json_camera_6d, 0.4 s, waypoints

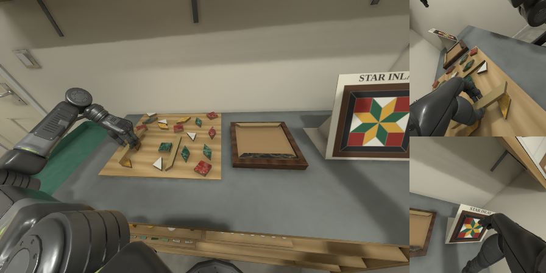R 414 -163 228, 8 75 66, 58 -57 58, 96, tips 15 -12 123, 21 106 124, 4 106 125, -13 107 122, -28 104 102. L -324 36 577, 7 75 66, -99 -4 15, 16, tips 15 -33 124, 23 -64 125, 6 -63 125, -10 -41 57, -22 -42 51. Base. Head 36 35. Camera 1290, -8 -75 -66
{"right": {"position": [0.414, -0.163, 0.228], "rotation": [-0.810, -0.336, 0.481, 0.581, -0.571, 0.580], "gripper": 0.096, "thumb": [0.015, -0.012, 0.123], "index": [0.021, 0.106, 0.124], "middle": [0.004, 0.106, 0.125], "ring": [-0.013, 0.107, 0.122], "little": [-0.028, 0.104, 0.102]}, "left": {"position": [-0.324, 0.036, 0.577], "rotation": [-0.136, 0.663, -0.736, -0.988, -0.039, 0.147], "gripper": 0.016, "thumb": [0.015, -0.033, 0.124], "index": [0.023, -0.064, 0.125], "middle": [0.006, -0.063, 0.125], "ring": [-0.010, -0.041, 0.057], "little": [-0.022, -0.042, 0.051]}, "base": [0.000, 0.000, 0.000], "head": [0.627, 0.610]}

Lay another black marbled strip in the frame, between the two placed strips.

{"right": {"position": [0.414, -0.164, 0.228], "rotation": [-0.810, -0.336, 0.481, 0.581, -0.570, 0.580], "gripper": 0.096, "thumb": [0.015, -0.012, 0.123], "index": [0.021, 0.106, 0.124], "middle": [0.004, 0.106, 0.125], "ring": [-0.013, 0.107, 0.122], "little": [-0.028, 0.104, 0.102]}, "left": {"position": [-0.222, 0.018, 0.557], "rotation": [-0.127, 0.664, -0.737, -0.989, -0.025, 0.147], "gripper": 0.002, "thumb": [0.017, -0.053, 0.117], "index": [0.022, -0.054, 0.122], "middle": [0.005, -0.054, 0.121], "ring": [-0.010, -0.042, 0.056], "little": [-0.021, -0.041, 0.052]}, "base": [0.000, 0.000, 0.000], "head": [0.627, 0.610]}
